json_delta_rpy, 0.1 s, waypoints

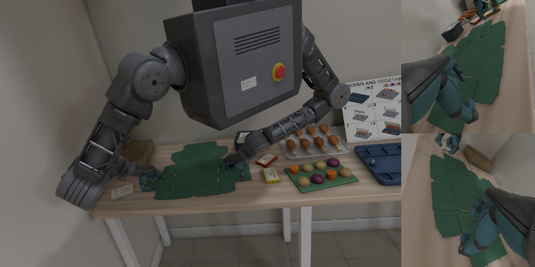R 182 -59 47, 11 3 -99, 94 31 12, 28, tips 16 17 111, 16 77 112, 6 44 73, -10 40 65. L 393 220 41, -1 -12 -99, 5 99 -12, 27, tips 16 -18 106, 16 -76 108, 6 -44 74, -10 -40 66. Base. Camera -523 441 680, 79 -44 -42, -55 -82 -18

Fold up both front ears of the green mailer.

{"right": {"position": {"x": 0.0, "y": 0.0, "z": -14.0}, "grip": 0.25, "thumb": {"thumb_x": 0.2, "thumb_y": 0.4, "thumb_z": -4.2}, "index": {"index_x": 0.6, "index_y": -0.5, "index_z": -5.0}, "middle": {"middle_x": 0.5, "middle_y": 0.0, "middle_z": 0.5}, "ring": {"ring_x": 0.0, "ring_y": 0.5, "ring_z": 0.4}}, "left": {"position": {"x": 1.7, "y": -1.1, "z": -10.0}, "rotation": {"roll": 0.0, "pitch": -0.1, "yaw": 0.5}, "thumb": {"thumb_x": -0.1, "thumb_y": 0.2, "thumb_z": -0.1}, "index": {"index_x": -0.1, "index_y": 0.4, "index_z": -0.8}, "middle": {"middle_x": 0.0, "middle_y": 0.0, "middle_z": -0.1}, "ring": {"ring_x": 0.0, "ring_y": 0.0, "ring_z": 0.1}}, "base": {"forward": 0.0, "left": 0.0, "turn_left": 0.1}}
